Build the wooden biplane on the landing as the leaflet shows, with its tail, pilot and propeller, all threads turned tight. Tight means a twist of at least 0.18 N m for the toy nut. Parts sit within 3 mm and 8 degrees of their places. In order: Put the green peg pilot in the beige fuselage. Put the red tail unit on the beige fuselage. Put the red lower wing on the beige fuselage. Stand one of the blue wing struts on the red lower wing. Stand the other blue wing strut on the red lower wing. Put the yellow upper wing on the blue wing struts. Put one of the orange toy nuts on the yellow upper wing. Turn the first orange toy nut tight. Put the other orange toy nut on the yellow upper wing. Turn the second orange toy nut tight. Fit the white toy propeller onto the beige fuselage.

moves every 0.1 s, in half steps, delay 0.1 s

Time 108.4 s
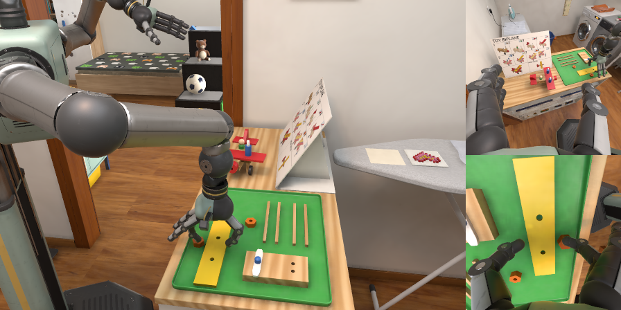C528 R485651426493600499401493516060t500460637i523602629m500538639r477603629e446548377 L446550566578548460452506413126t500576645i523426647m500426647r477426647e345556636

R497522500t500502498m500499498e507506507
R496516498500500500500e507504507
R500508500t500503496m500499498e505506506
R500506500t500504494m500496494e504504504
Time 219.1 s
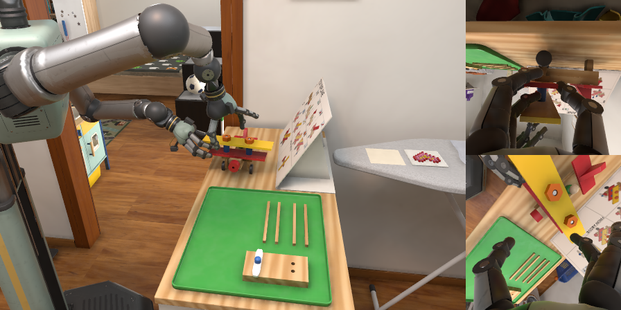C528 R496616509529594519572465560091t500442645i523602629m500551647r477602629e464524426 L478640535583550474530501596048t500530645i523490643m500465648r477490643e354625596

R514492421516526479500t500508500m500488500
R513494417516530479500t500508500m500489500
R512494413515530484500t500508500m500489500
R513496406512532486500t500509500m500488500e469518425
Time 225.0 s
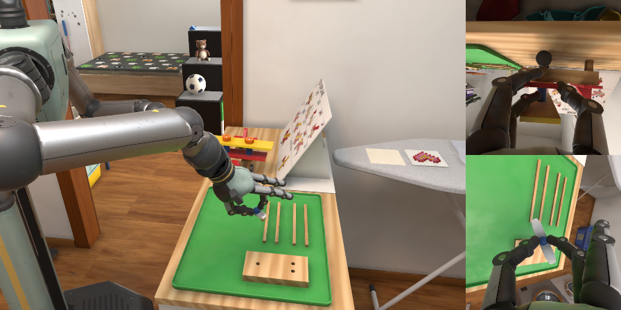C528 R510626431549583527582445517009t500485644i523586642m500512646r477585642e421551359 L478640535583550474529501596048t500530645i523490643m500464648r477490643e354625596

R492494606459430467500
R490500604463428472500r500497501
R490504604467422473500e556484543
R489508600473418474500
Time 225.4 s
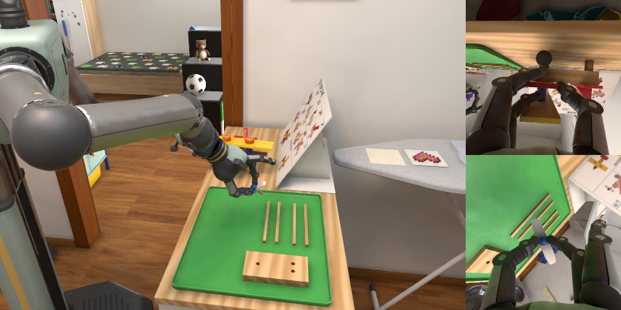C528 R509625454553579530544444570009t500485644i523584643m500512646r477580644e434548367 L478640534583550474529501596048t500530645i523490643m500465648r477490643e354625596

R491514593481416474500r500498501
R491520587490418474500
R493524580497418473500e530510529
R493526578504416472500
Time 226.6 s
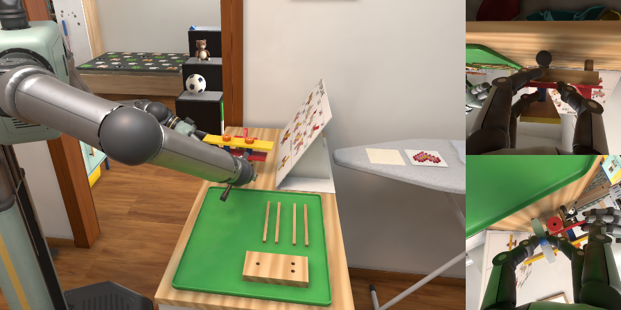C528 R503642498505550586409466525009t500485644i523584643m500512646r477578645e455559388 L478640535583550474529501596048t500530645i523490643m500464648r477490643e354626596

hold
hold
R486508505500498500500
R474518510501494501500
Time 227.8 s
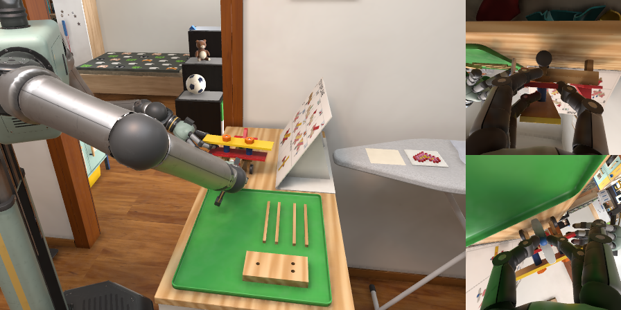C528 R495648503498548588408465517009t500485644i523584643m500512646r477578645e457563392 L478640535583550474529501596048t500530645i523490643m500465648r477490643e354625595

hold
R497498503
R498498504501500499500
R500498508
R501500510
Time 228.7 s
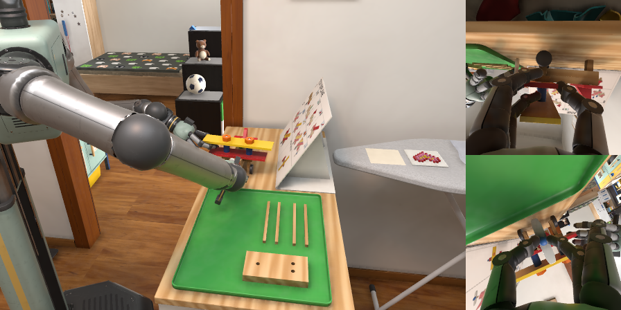C528 R496648506499547588408465517009t500485644i523584643m500512646r477578645e457564394 L478640535583550474529501596048t500530645i523490643m500465648r477490643e354625595

R500498511
R500498511
R500498511
R500498511
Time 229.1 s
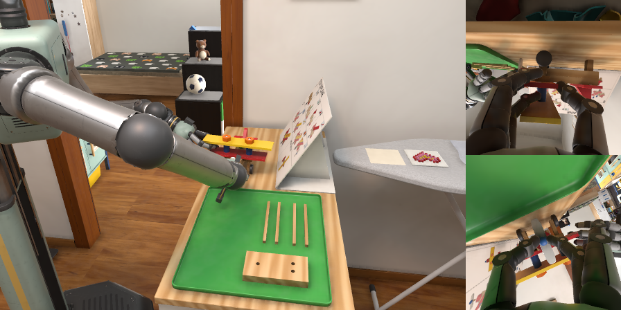C528 R496648508499547588408465517009t500485644i523584643m500512646r477578645e458565396 L478640535583550474529501596048t500530645i523490643m500465648r477490643e354625595

R501498510
R500498508
R496498498 L497498500
hold
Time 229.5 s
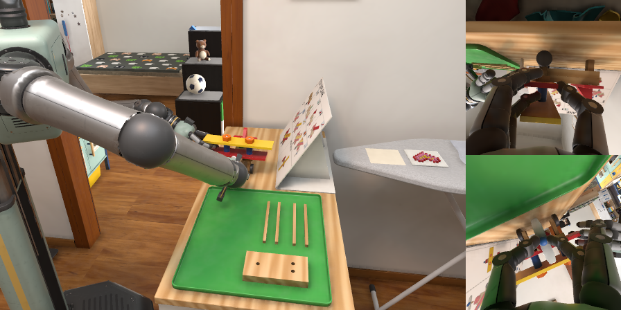C528 R497648509499548588408465518009t500486644i523584643m500512646r477578645e459565397 L478640535583550475529501596048t500530645i523490643m500465648r477490643e354625596

hold
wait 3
Rt500507497i500502499m500488495
R499498501t500501500i500501500m500499500
Rt500499500m500501500
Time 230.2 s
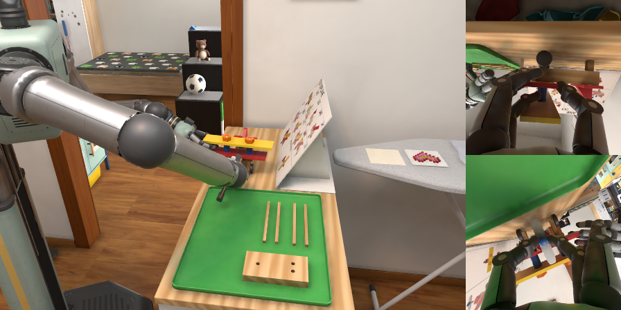C528 R496648509499547588408465517010t500485644i523584643m500513646r477578645e459565397 L478640535583550474529501596048t500530645i523490643m500465648r477490643e354625596

Lt500485496m500522495
R497498500t500499500i500499500m500500499 Lt500495499m500508499
Rt500499500i500501500m500501500r500502499 Lt500501500m500499500
Rt500494500i500503498m500506500r500506497 Li500499500r500499500
R496498496t500489500i500511493m500510500r500514492 Lt500501500i500498500m500499500r500498500
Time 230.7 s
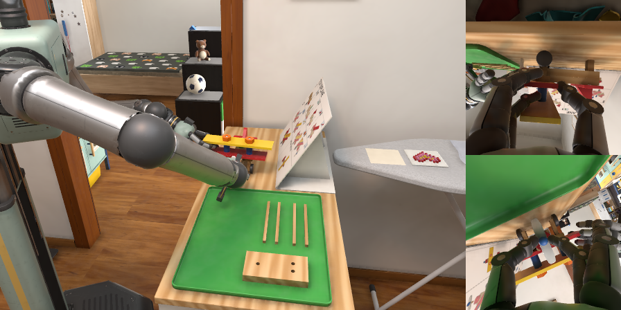C528 R497648509499547588408465517014t500483644i523584643m500515646r477578645e459565397 L478640535583550474529501596050t500531645i523490643m500464648r477490643e354625596

R494496481i500514490r500514492 Lr500498500
R490494466t500495500i500513490r500513491 Lt500502500i500496500m500497500r500496500
R487488460i500508493r500511492 L497498500t500506499i500489501m500494499r500488501
R489478459t500500501i500507494r500509493 Lt500511499i500481502m500492499r500478502
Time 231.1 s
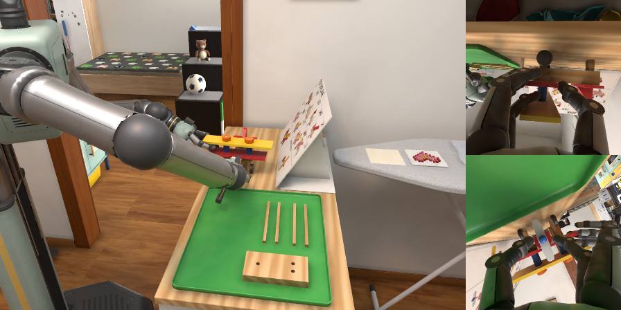C528 R495648505499547588408465518032t500474644i523596635m500524646r477592637e457564393 L478640535583550474530501596053t500533645i523488643m500462648r477488644e354625596

R490460463i500507494m500500501 Lt500511500i500476503m500491499r500475503
R488448467i500504496r500504497 L494498503t500511500i500478502m500490499r500479502
R490442474i500502498 L481488506t500511500i500482501m500490499r500484501
R492446480i500501499 L464478511i500488500m500492500r500489500
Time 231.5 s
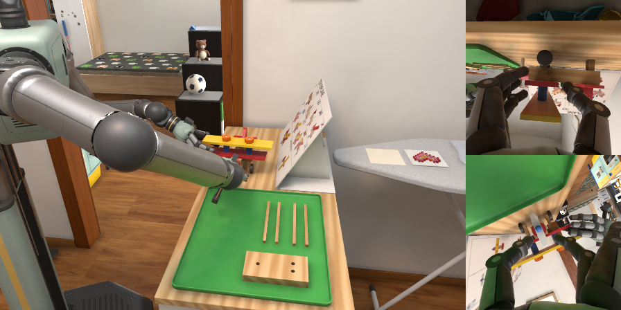C528 R494640497499547588408465518033t500474645i523602630m500525647r477602630e452559385 L478640535583550474530501596074t500544645i523465646m500452647r477463647e354625596

R494456484e489476483 L448468518t500505500m500496500
R493472490 L440464520t500501500i500496500m500499500e461476534
R497484497 L446468518t500499500m500502500e463470531
L454472515m500503500
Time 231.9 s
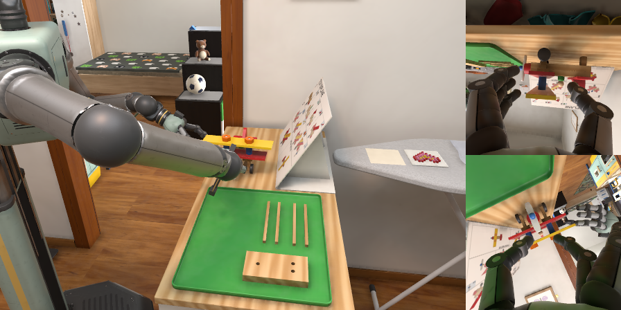C528 R492631493499547588408465518033t500474645i523603629m500524647r477603629e448554380 L468634538583550474529501596088t500551645i523453647m500445647r477453647e346622602

L464480511m500503500
L476484506m500503500
L487490504m500503500
Lm500503500
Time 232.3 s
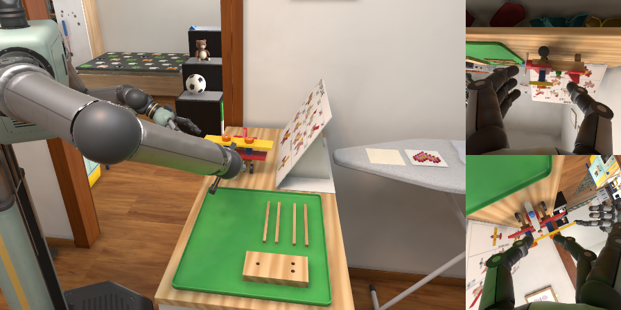C528 R493630493499547588408465518033t500474645i523603629m500524647r477603629e448553380 L460629541583550474530501596084t500550645i523452647m500448647r477452647e341617607

Lm500503500
hold
hold
hold
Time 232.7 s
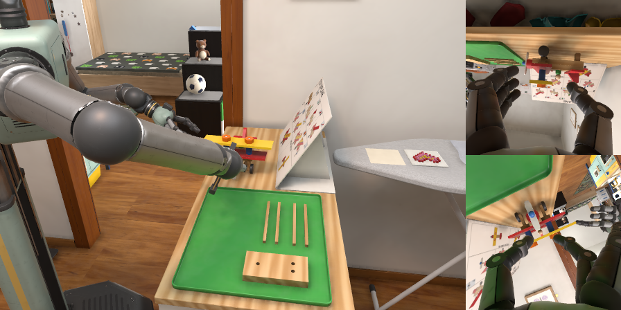C528 R493630493499547588408465518033t500474645i523603629m500524647r477603629e448553380 L460629541583550474530501596081t500550645i523452647m500451647r477452647e341616608

hold
hold
hold
hold
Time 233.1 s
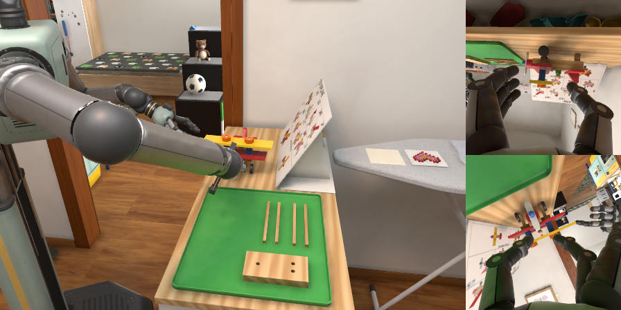C528 R493630493499547588408465518033t500474645i523603629m500524647r477603629e448553380 L460629541583550474530501596080t500550645i523452647m500452647r477452647e341616608

hold
hold
R497498500
done
